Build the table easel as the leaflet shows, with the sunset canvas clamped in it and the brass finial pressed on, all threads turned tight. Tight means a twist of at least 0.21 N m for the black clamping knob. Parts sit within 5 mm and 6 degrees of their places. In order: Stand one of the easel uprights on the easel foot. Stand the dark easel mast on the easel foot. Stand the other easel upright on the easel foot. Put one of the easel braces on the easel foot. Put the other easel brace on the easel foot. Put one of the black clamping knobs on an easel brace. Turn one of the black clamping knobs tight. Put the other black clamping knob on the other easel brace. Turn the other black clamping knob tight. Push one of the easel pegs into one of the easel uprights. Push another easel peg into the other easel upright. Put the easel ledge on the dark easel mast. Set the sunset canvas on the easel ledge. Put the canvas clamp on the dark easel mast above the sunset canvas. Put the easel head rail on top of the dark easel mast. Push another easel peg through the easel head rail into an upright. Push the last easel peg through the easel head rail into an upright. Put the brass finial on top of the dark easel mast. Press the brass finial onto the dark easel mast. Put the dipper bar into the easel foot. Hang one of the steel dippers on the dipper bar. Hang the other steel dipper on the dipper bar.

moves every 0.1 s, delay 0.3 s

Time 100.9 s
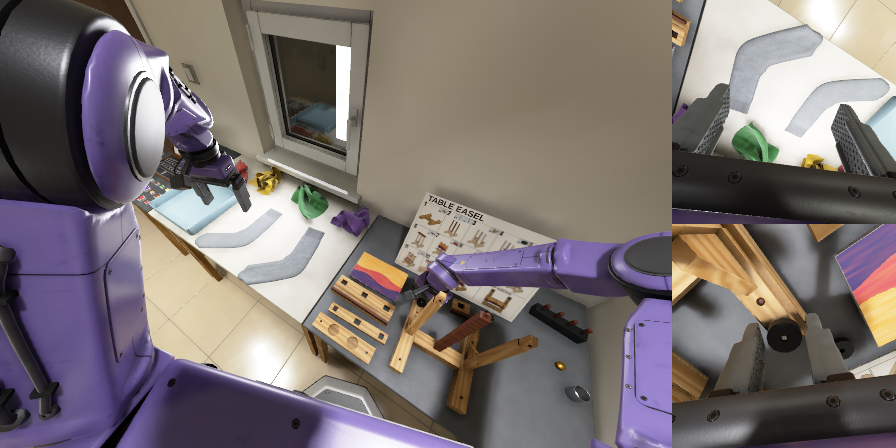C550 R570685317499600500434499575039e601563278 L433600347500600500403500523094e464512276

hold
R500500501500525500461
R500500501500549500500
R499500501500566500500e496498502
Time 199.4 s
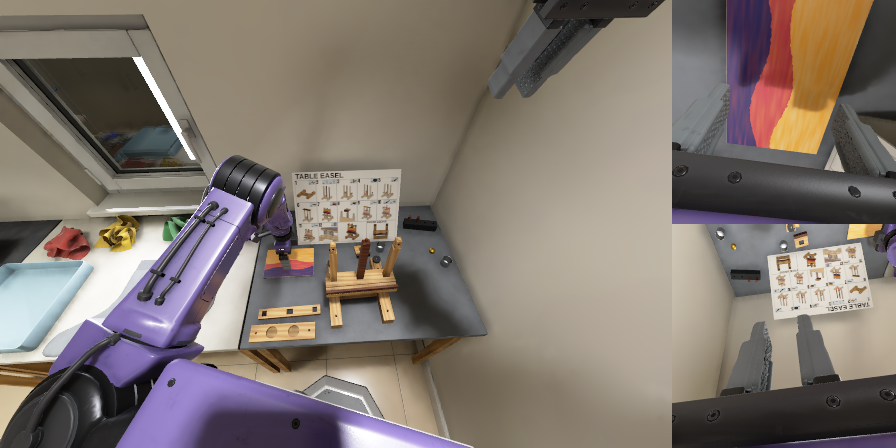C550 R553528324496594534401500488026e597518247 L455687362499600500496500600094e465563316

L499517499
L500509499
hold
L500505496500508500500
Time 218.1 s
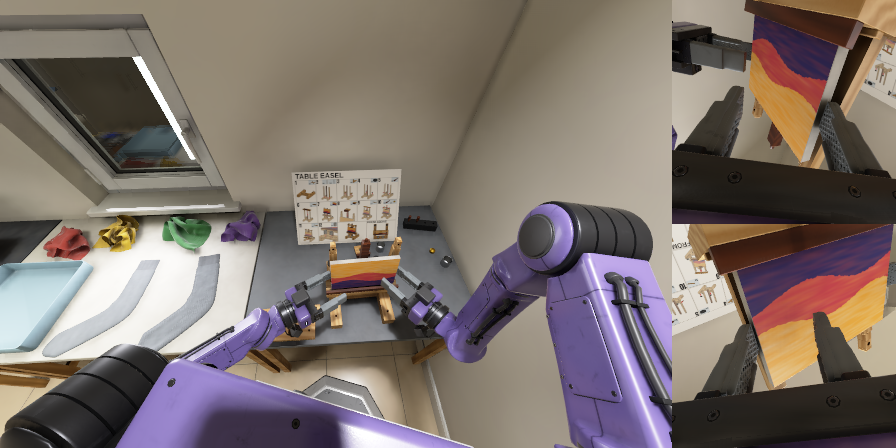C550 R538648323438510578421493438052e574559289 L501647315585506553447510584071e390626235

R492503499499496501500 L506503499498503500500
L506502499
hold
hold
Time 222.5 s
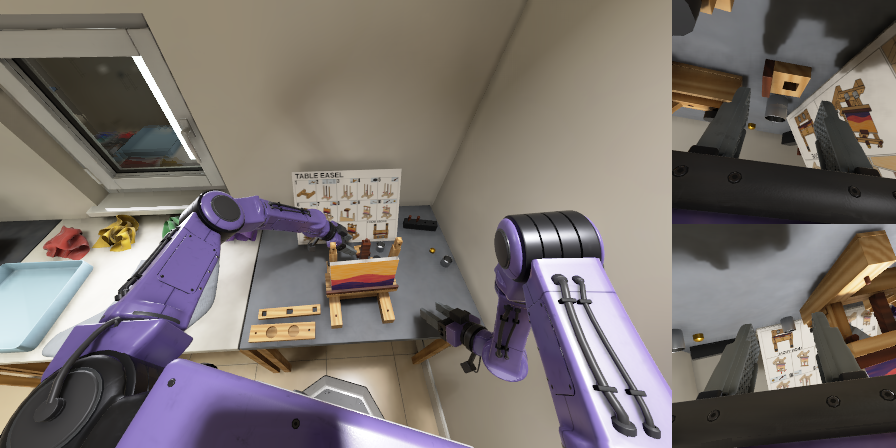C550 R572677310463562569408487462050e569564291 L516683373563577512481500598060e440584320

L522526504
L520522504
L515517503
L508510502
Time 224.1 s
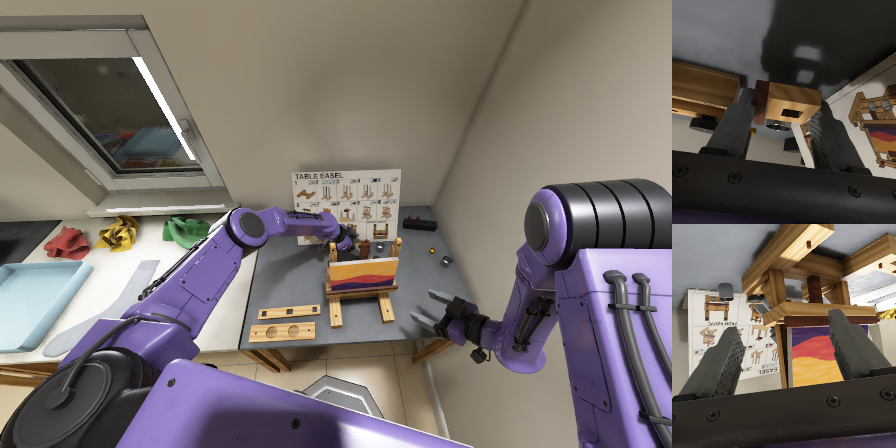C550 R556654306440556557436509424078e567542284 L522686371566575504482511598051e446590319

R457464488527466498500 L457451467474499464500
R458470488528467500500 L459457469480493460500
R460475488529469501500 L460464469484487460500
R462480490526473503500 L461471466487481461500
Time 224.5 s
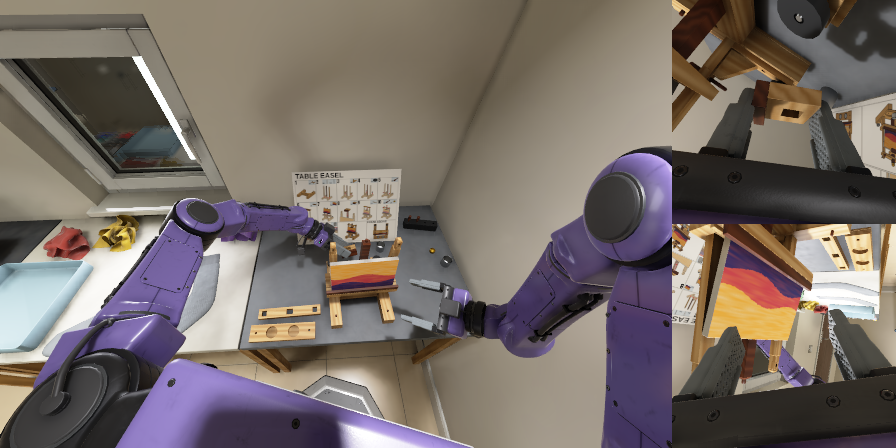C550 R541637302421545541476539411078e567530276 L507668358586546479495549587051e423589317

R464485492523479503500 L461473463490477463500
R468493496515487503500 L466470456493475464500
R474500500507493502500 L471464451496473466500
R485502502 L481461446496471470500
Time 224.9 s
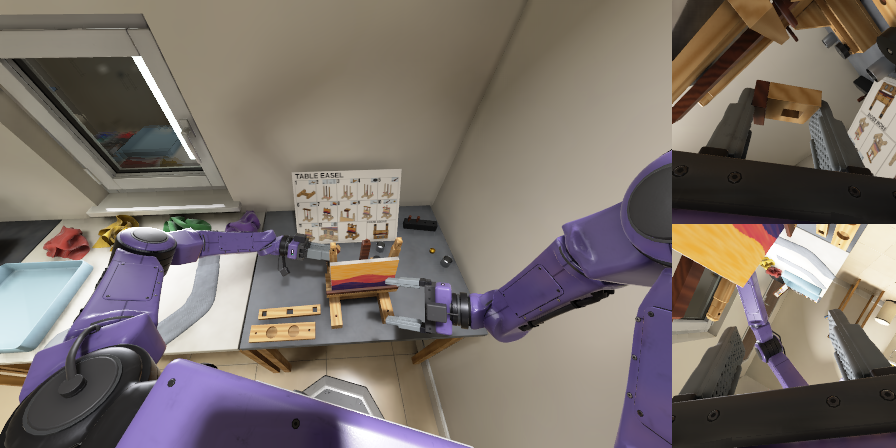C550 R526629298408532524505567426078e570528274 L492657346600497495506563577051e400598303

R494502501500500500500 L491462444495471474500
L504466443493473478500
R501500499 L515471444492479480500
L531478449494493481500
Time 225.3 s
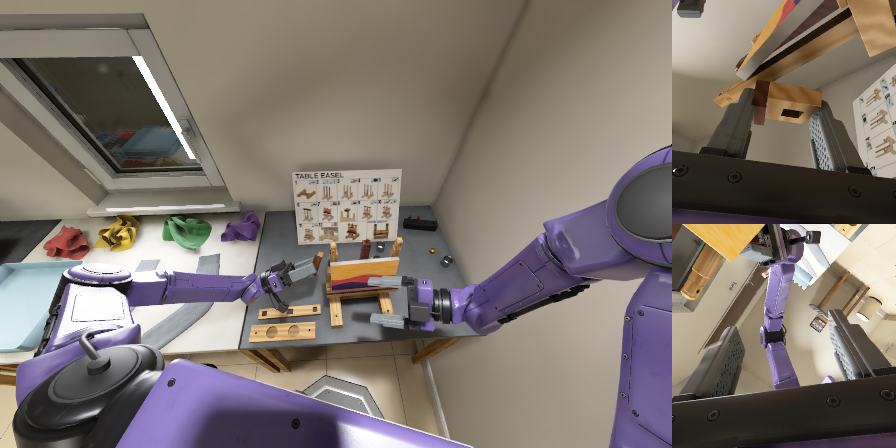C550 R519629298407530520508571431078e569530275 L485643327587461530504566575051e386602287

L543484456498506480500
L547491467502515482500
L542496476504516486500
L532500485504513491500
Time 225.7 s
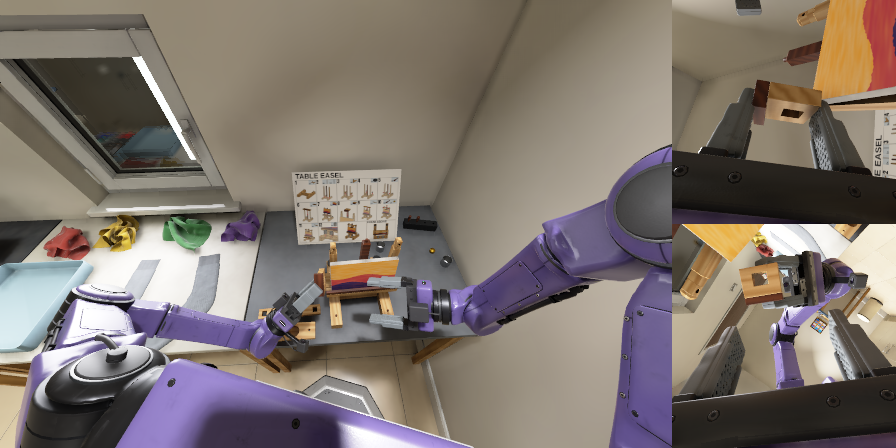C550 R519629298407530520508571430078e569529275 L494634308570444544511570571051e391612286

L522501490503508494500
L511502495501504497500
hold
hold
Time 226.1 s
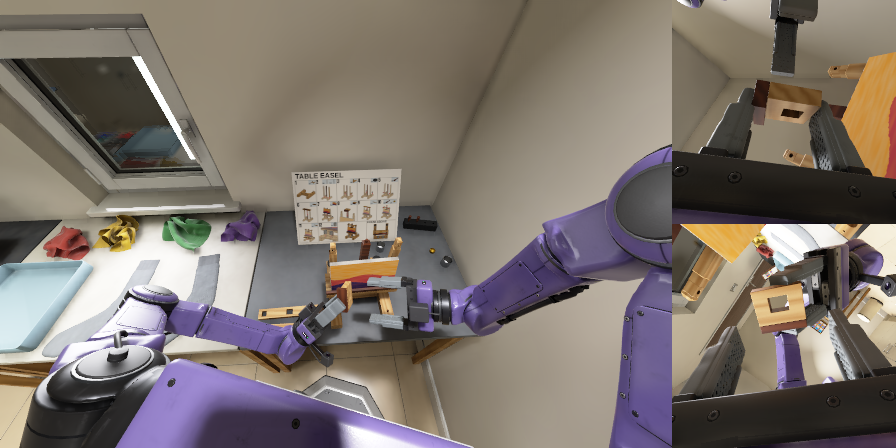C550 R519629298407530520508571430078e568529275 L507633301567432530533563570051e403622289

L500500500
hold
R499501500
R492503502
R484506504e488505506
R478508505e484507508
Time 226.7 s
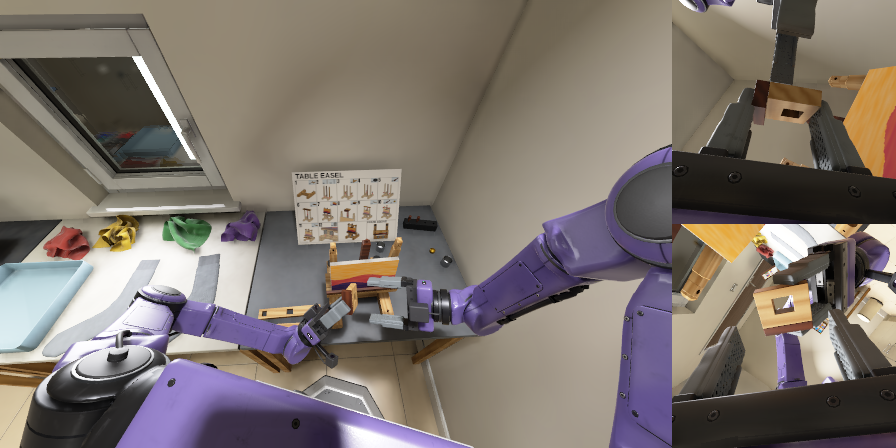C550 R519629298407530520507571430078e569529275 L508634300567431529535563570051e404622290

R477509505501499500500
R479507505
R484506504
R491503502
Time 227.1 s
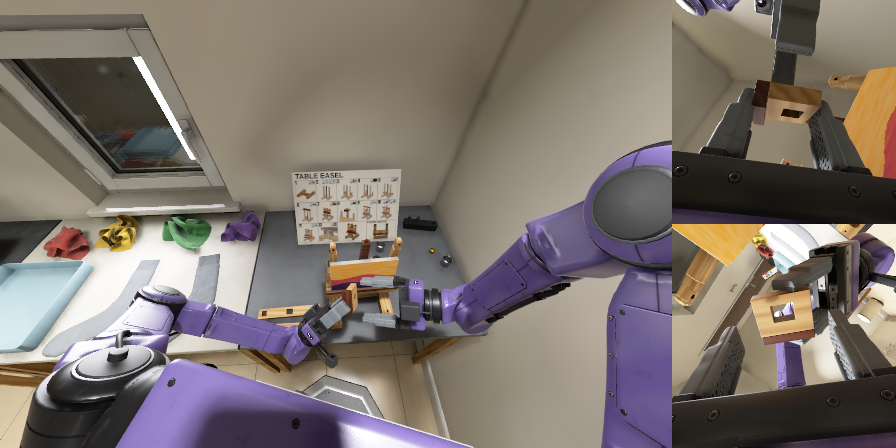C550 R513631299407530520508571430078e564532278 L508634300567431529535563570051e404622290

hold
hold
hold
hold
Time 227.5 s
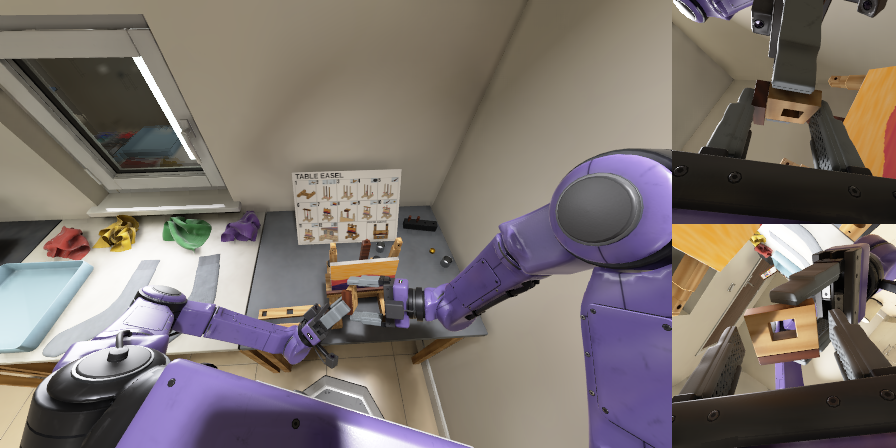C550 R508633301406529520508572431078e562534279 L508634300567431529535563570051e404622289

hold
R500500500500500500460
R500500500500500500460
R500500500500500500460
R500500500500500500490
R500500500500500500490
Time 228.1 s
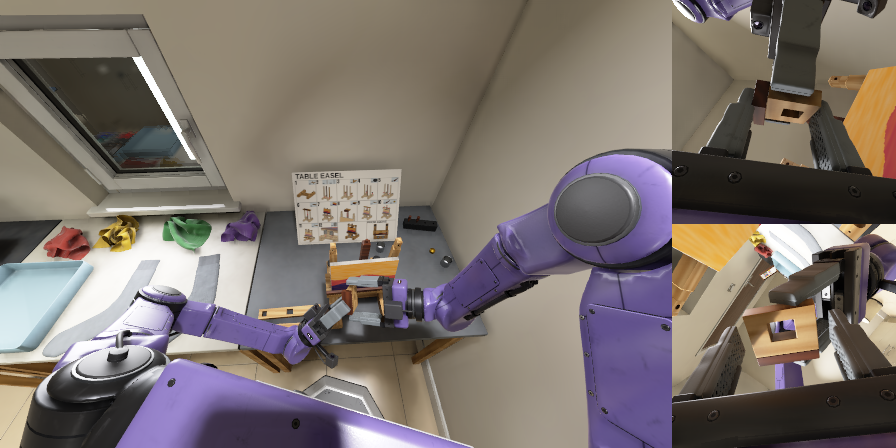C550 R508633301406529520508572431058e562534279 L508634300567431529535563570051e404622290

R500500500500500500490
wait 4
L500499499501500500515
hold
L500500500
hold
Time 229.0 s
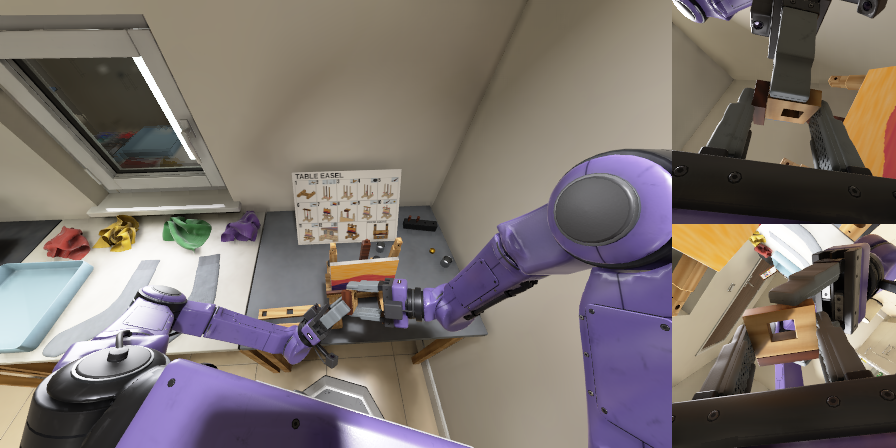C550 R508633301406529520508572431055e562534279 L508634300567431529535563570066e404622290

L495506498
L484516493
L466518491
L447508493
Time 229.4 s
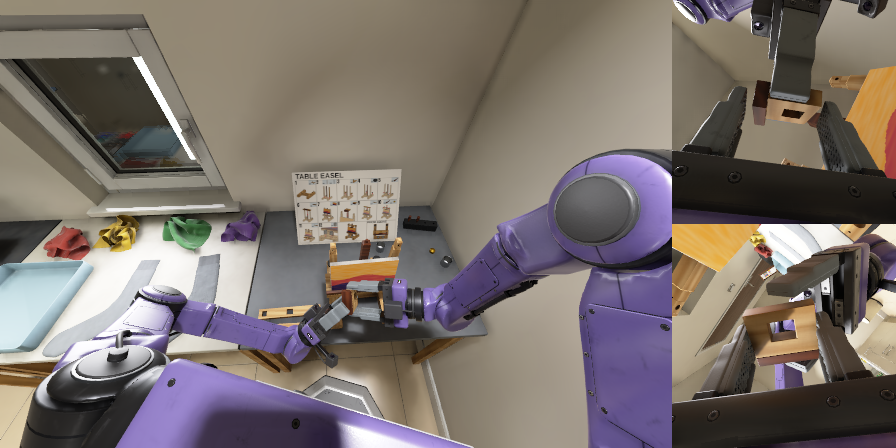C550 R508633301406529520508572431055e562534279 L508634300566431529535562570066e404622289

R498495503498503503500 L435490499
R494488509494508508500 L431475504
R491477517489515515500 L433466507500500499500
R491467524484520521500 L438464507
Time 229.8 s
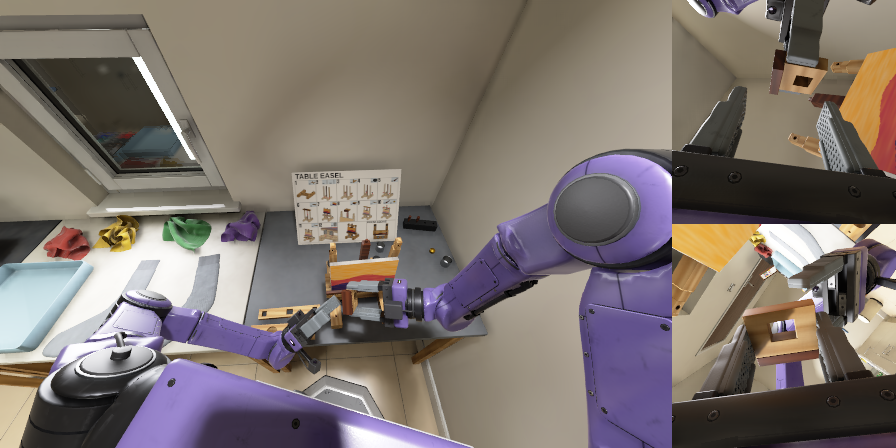C550 R508633301406529520507572431055e562534279 L491637298567432529534563570066e394617285

R493460529481523527500 L446468506
R497457532480524530500 L456474505
R502457533479524532500 L470482504
R507458533479524533500 L485490503
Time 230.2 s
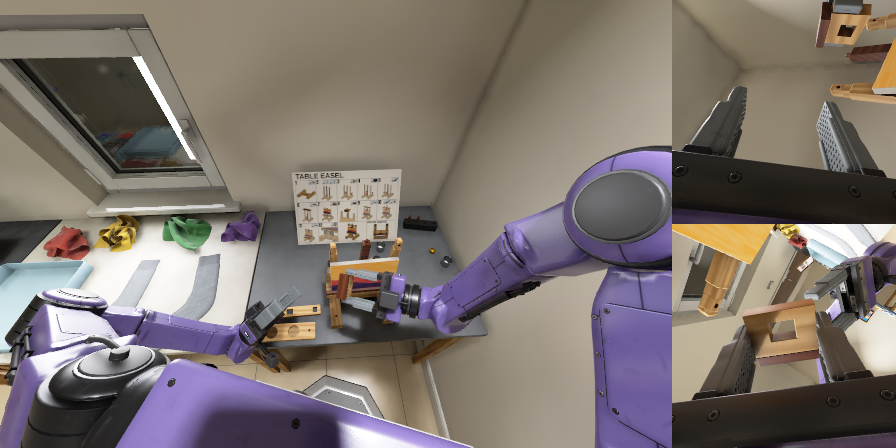C550 R504622309408512538474555421055e567533278 L468626300567432529534563570066e378598277

R510462533479523534500
R512467532480523533500
R512474531479523532500 L500499500
R510482530478523531500
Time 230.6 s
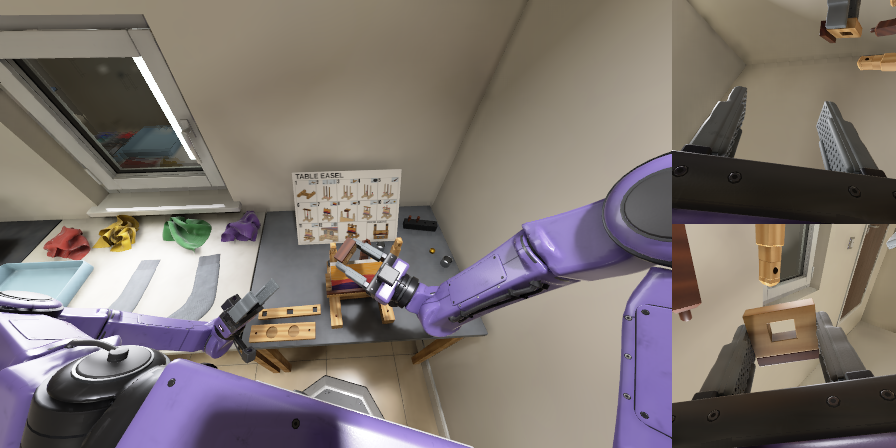C550 R506607321424490565435514426055e575533277 L460621301567431529535563570066e375591273

R507490527476524531500
R504496523475524530500
R504498519476524530500
R506497515478524531500
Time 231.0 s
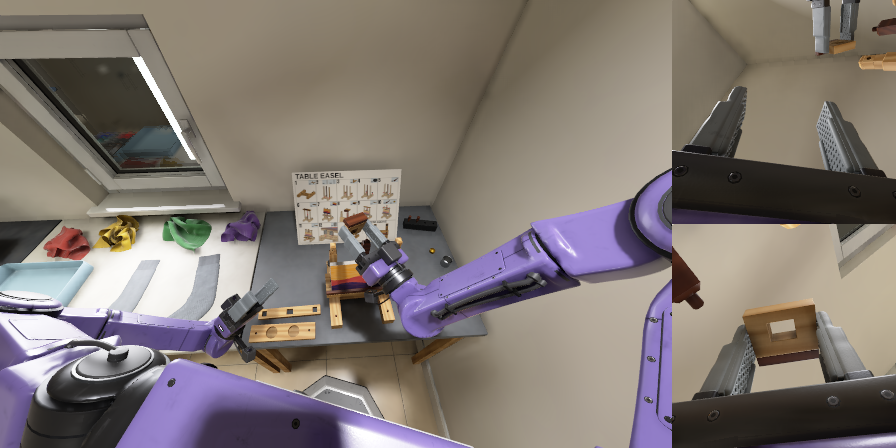C550 R510599333453486587420465451055e580536277 L460621301566431529535563570066e375591273

R509495510480524531500
R512495506481525531500
R515495501481526531500
R517497496481527531500
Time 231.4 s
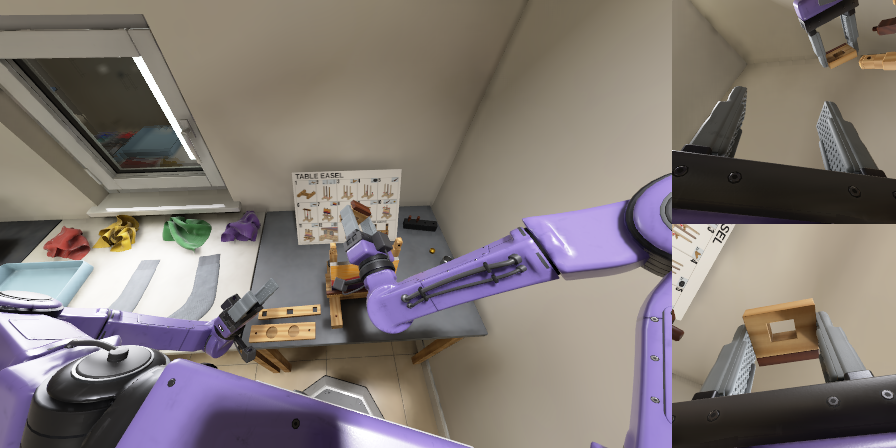C550 R512598339489504599437422496055e583541280 L460621301566431529535563570066e375591273

R517499492481528530500
R516502490481528530500
R513504488481528530500
R510506488481528530500
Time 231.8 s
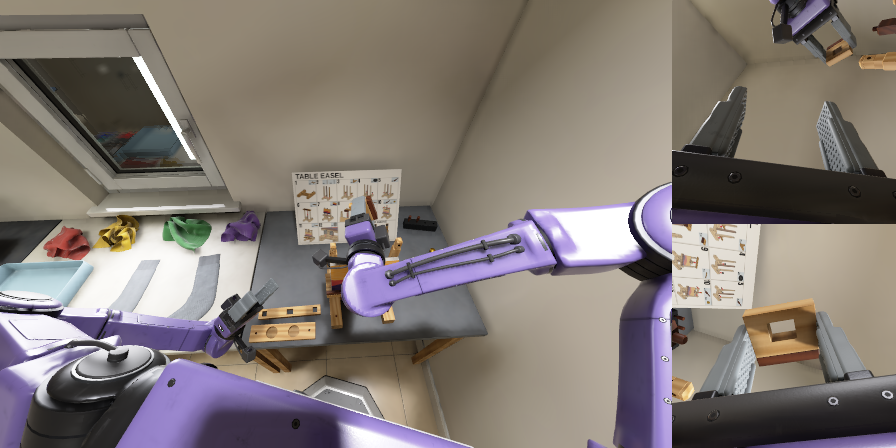C550 R518597338514526595472409529055e586546281 L460621301566431529535563570066e375591273

R507507488480528529500
R505508489480528529500
R502508491481529529500
R500508493482530528500e502528507
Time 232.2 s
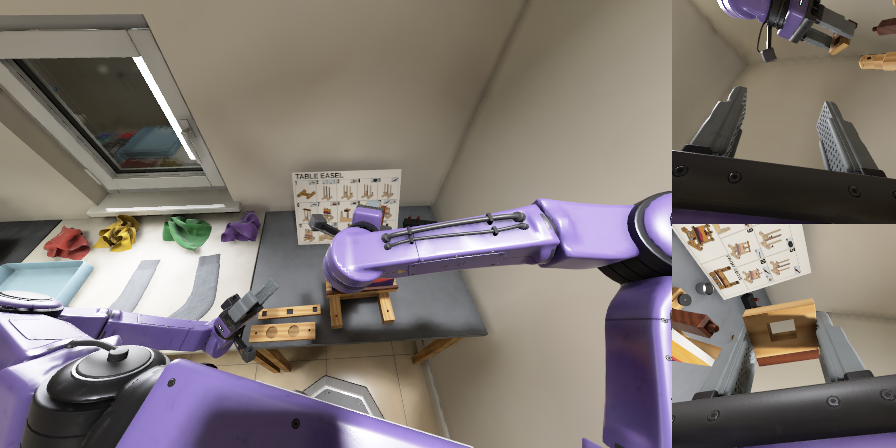C550 R522599334529557577522418553055e588552283 L460621301566431529535563570066e375591273

R498509495482530527500
R497509497481531526500
R496510498480532525500
R496510498480532523500
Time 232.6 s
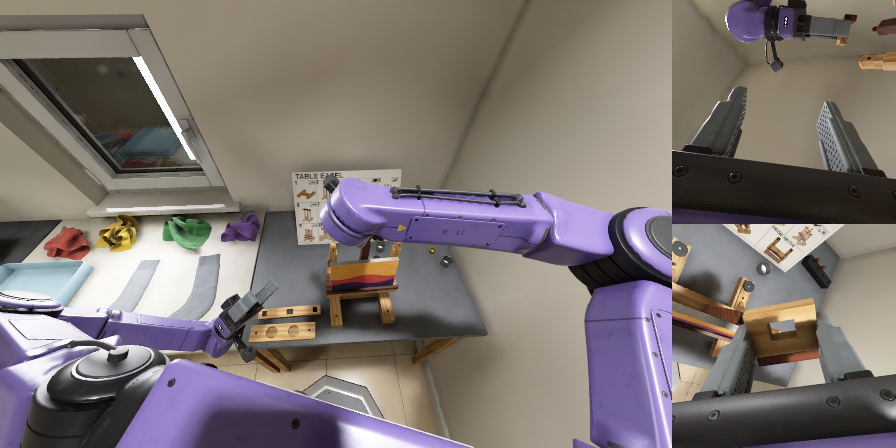C550 R522602331527584548568449552055e588562285 L460621301566431529535563570066e375591273

R496510498480530521500
R496510498481526518500
R497513497485520513500
R498519498491511507500
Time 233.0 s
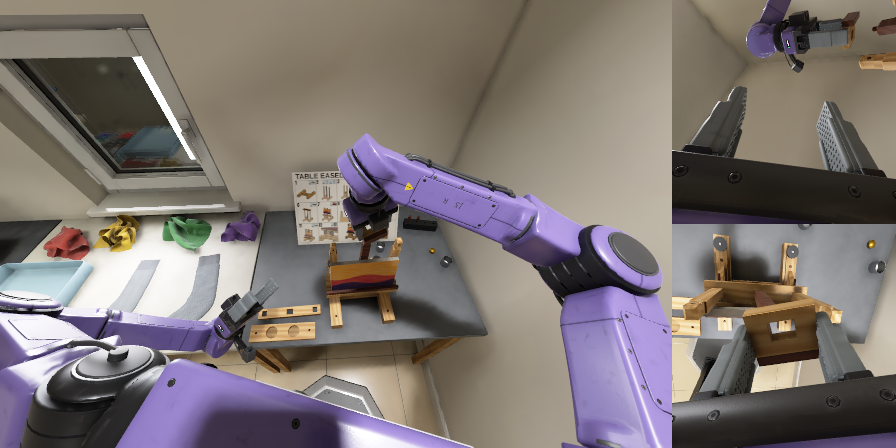C550 R520605330512598515595485526055e588572287 L460621301566431529535563570066e375591273

R499518499
R500511500499501501500
hold
hold
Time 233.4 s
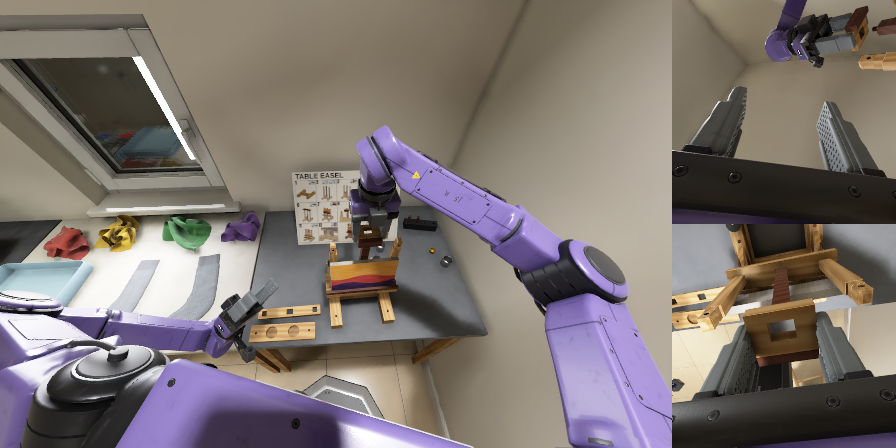C550 R519611329501600499600499509055e587580287 L460621301566431529535563570066e375591273

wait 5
R501501500501500500500
R502502500
R501503500
R501504500
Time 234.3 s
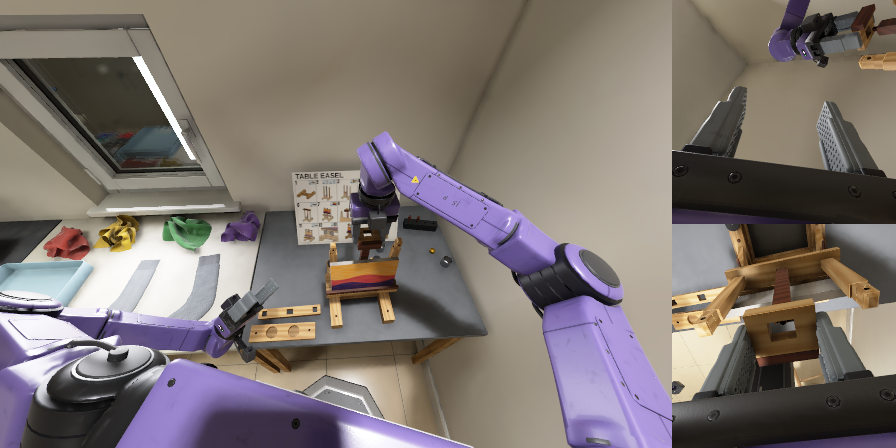C550 R519612329500600499600500509055e587581287 L460621301566431529535563570066e375591273

R500505499
R500506499
R500507500
R500507500
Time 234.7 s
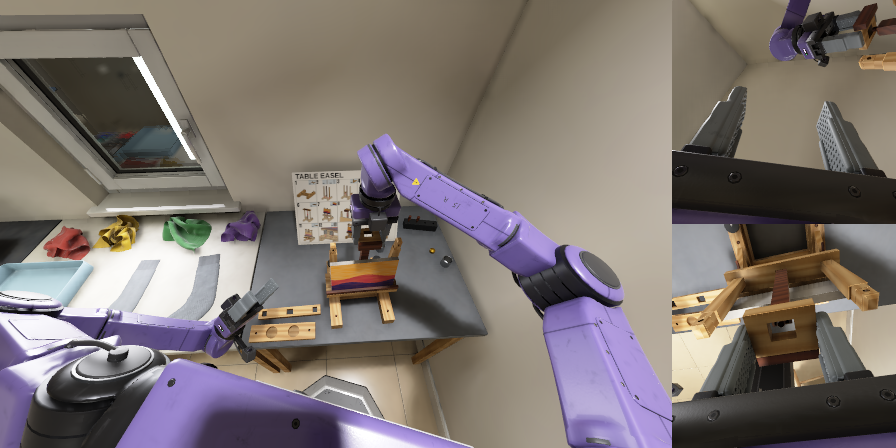C550 R520614329500600500600500509055e588582287 L460621301566431529535563570066e375591273

R500507500
R500506500
R500506500
R500506500
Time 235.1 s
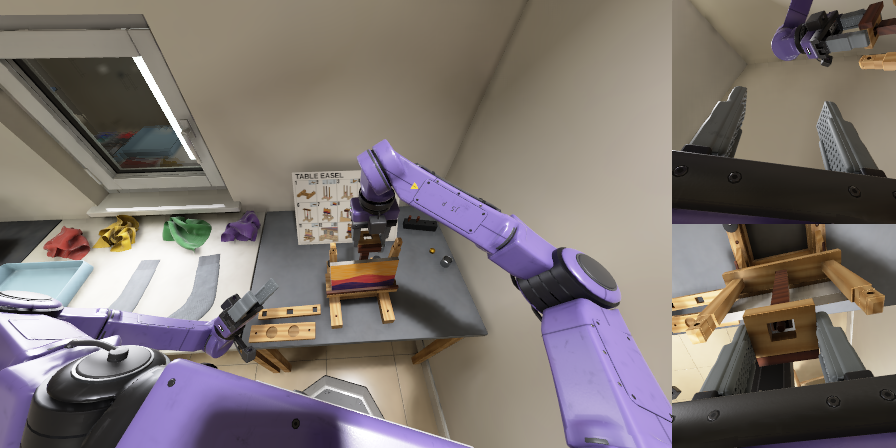C550 R520616329500600500600500509055e588584286 L460621301566431529535563570066e375591273

R500505500
hold
hold
hold
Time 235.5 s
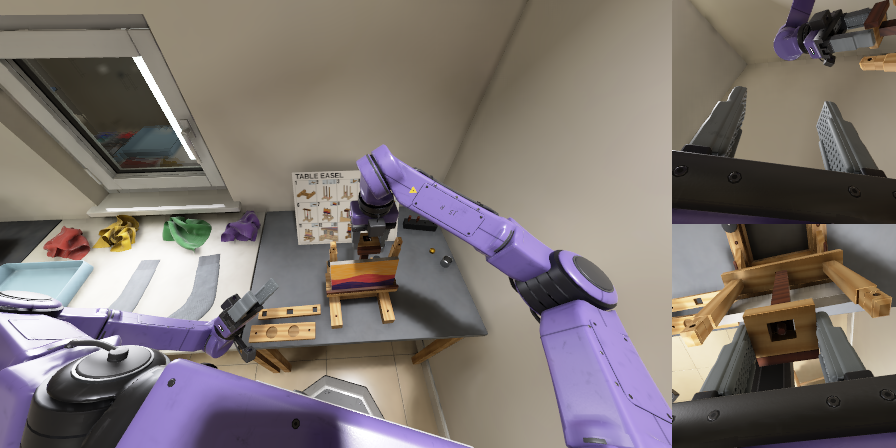C550 R520618329500600500600500509055e588585286 L460621301566431529535563570066e375591273

R500508500
R500515500
R501522500500499500500e500517497
R501523500
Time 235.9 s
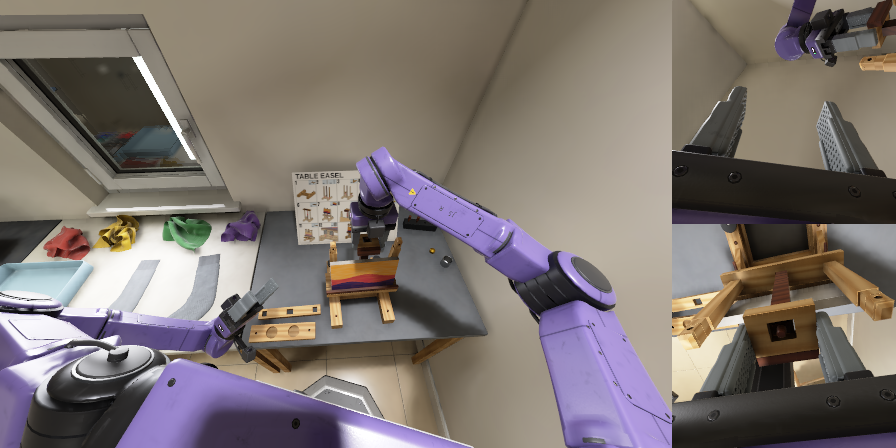C550 R520619330500600500600500509055e588586286 L460621301566431529535563570066e375591273

R500524499
R500523499
R500520500
R500515500
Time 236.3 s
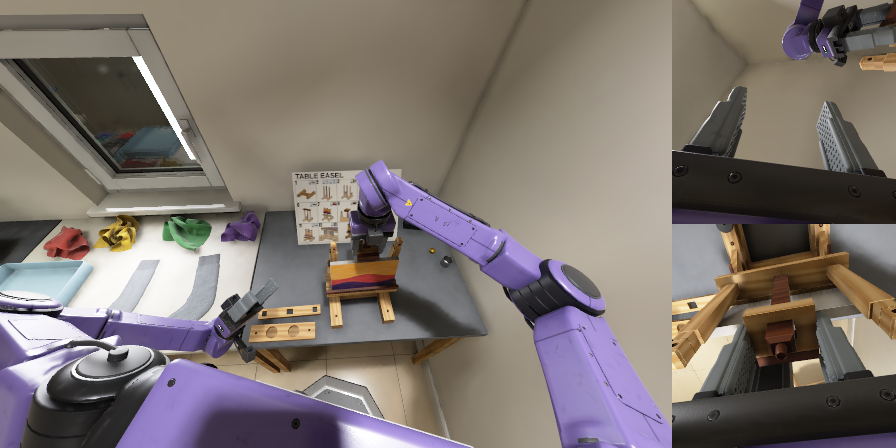C550 R520628330500600500600500510055e588591285 L460621301566431529535563570066e375591273

R500508500
hold
hold
R500500500500500500515 L500500500500500500474
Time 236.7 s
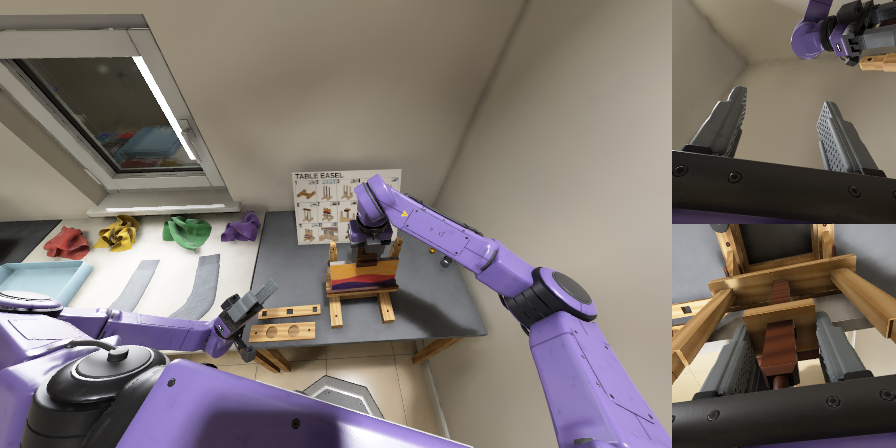C550 R520634329500600500600500510055e588595284 L460621301566431529535563570066e375591273

hold
hold
hold
R500498500
R500486500
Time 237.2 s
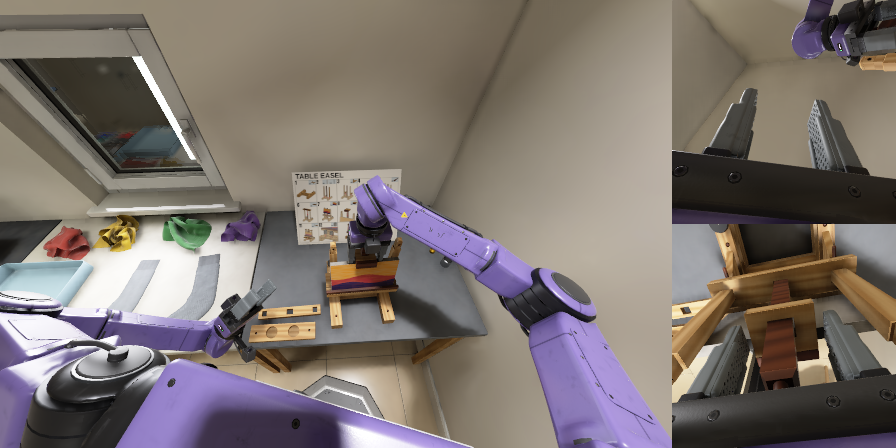C550 R520634330500600500600500510070e588595284 L460621301566431529535563570040e375591273

R501470500
R503452500
R507440501
R514434502501500500500
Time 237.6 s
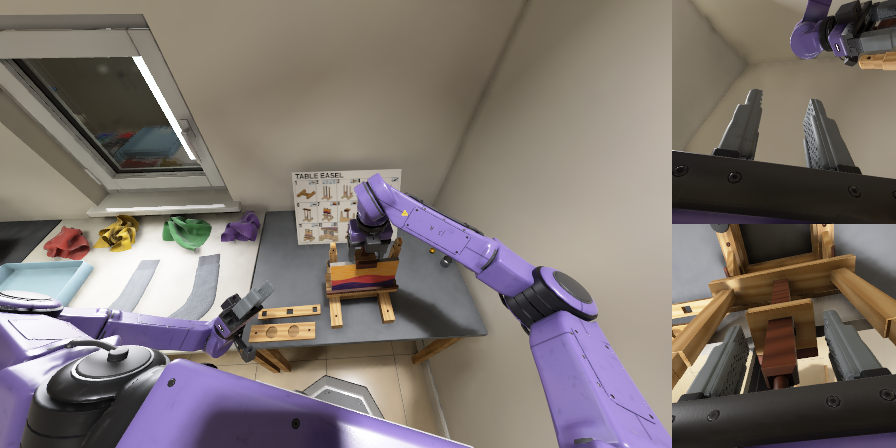C550 R520629330500600500600500510070e588592285 L460621301566431529535563570040e375591273

R520433502502500501500
R526434503503500501500e514461494
R529434503503500501500
R531436504503500500500
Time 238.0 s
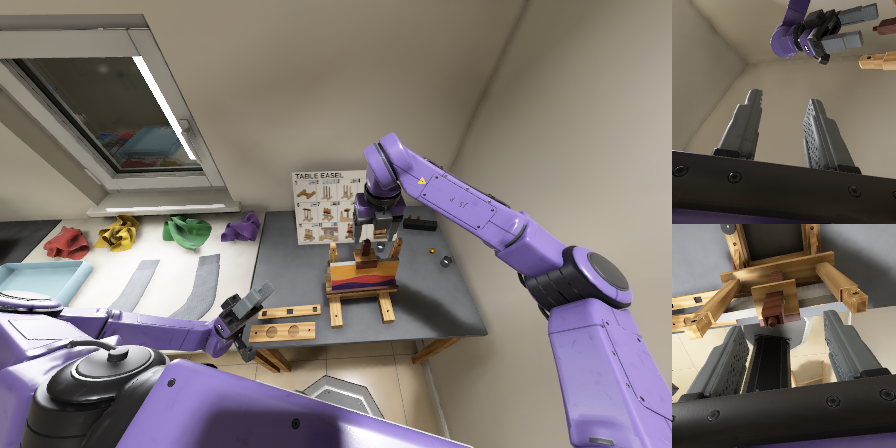C550 R525603330500600502599500510070e591577285 L460621301566431529535563570040e375591273

R532436504503500500500
R534438505504500500500
R536439505504500500500e511454478
R540442505504500500500e510455475
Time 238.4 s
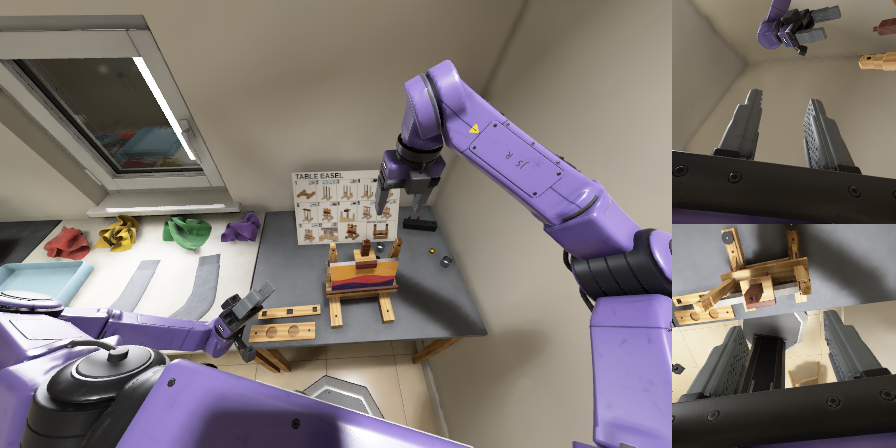C550 R535582332499600506599500510070e596562281 L460621301566431529535563570040e375592273

R543444505505500500500e508457473
R543449505505500500500
R541456505505500500500
R534465505504499500500
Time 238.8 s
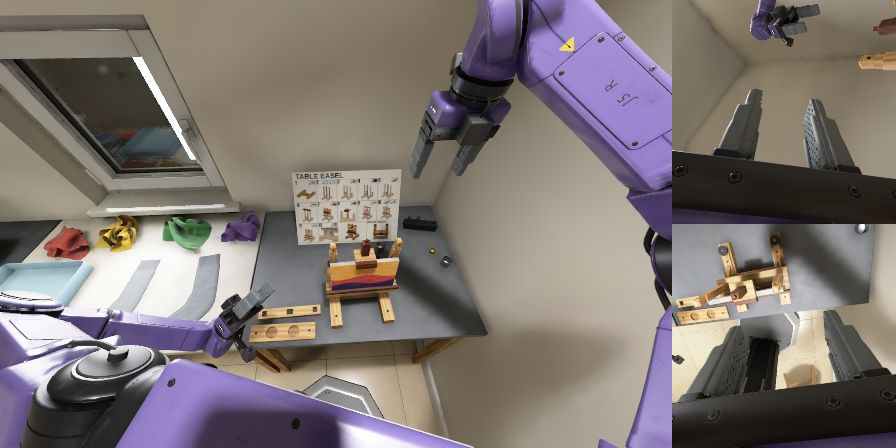C550 R550560334499599511599500510070e600545273 L460621301566431529535563570040e375592273

R527474504503500500500
R516485503502500500500
hold
hold
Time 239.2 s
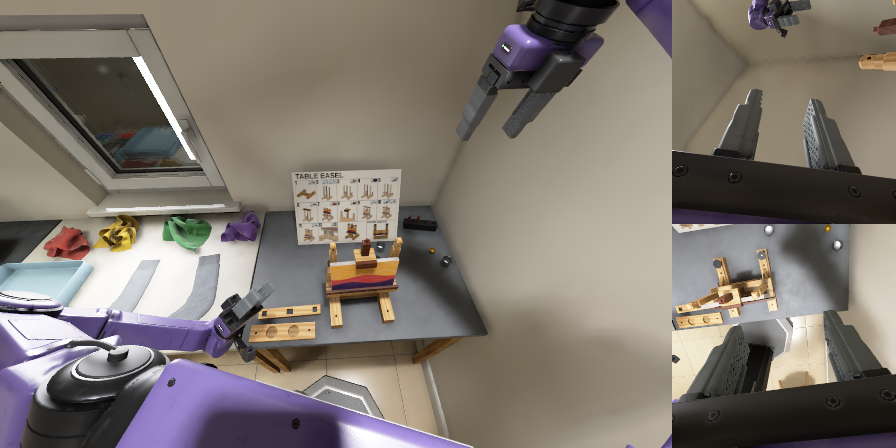C550 R563546335498599517599500511070e601537266 L460621301566431529535563570040e375591273

R499500500
hold
hold
hold
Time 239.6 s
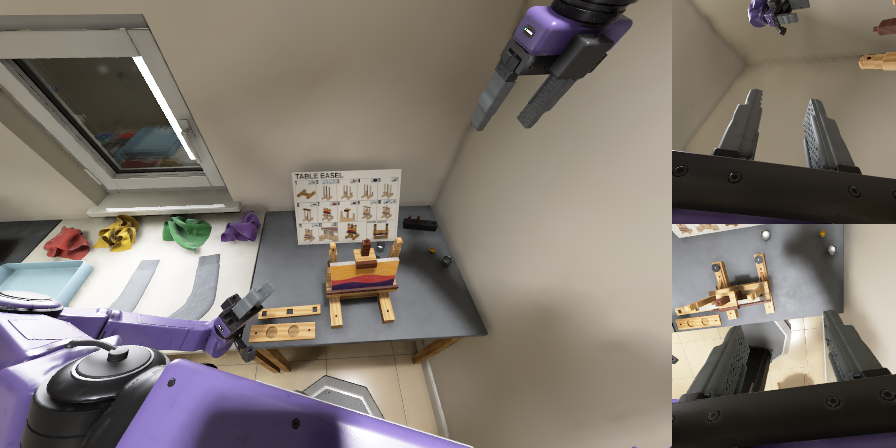C550 R565544336498598517599500511070e601536265 L460621301566431529535563570040e375591273

B500500504
B500500517
B500500535
B500500552
R496499501 B500500562
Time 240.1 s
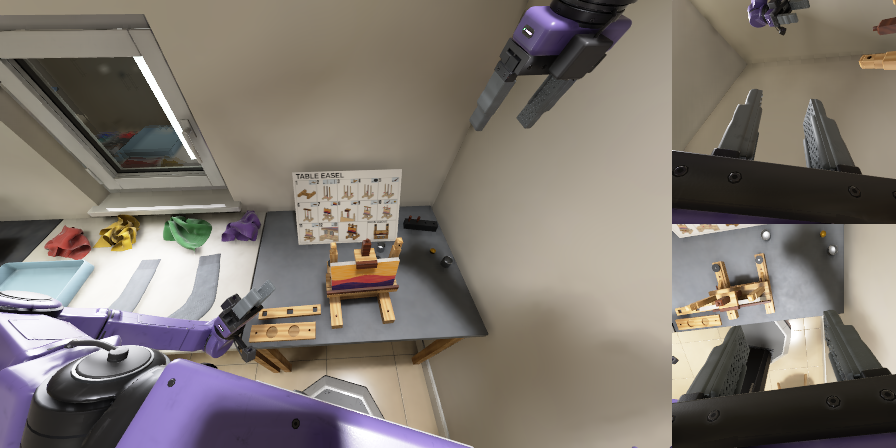C550 R565544336498598518599500511070e601536265 L460621301566431529535563570040e374591273

L498500499 B500500566
L499500499 B500500564
B500500556
B500500543
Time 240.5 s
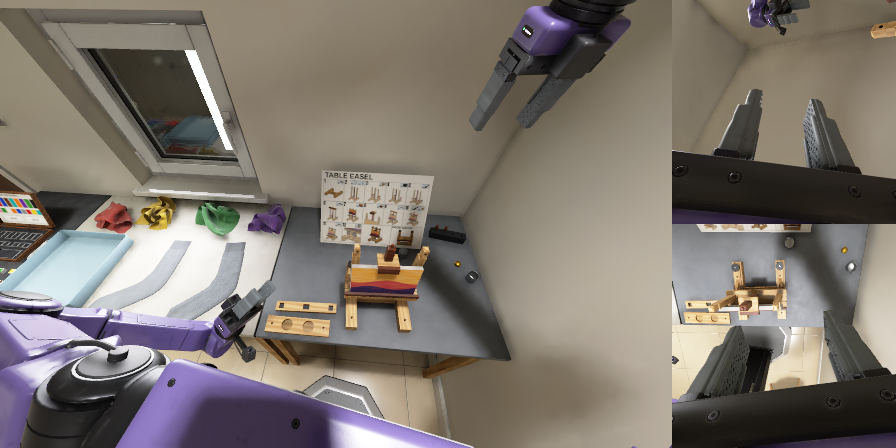C550 R564544336498598517599500511070e601536265 L460621301566431529535563570040e375591273

R502500499 B500500526
hold
R503500499 L502500500
hold
